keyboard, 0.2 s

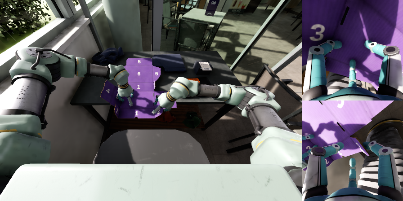R 40 544 327, -40 91 10, 30 23 -93, 53, tips 0 -34 147, 31 18 147, -29 17 147. L -163 586 420, 0 100 1, 50 -1 87, 64, tips 0 42 146, 34 -19 145, -34 -20 145. Base. Camera 1402, 0 81 58, 100 0 0

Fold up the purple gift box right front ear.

R> a25 r5 w1 k2 l7 x1 index 0 1 -1 L> z8
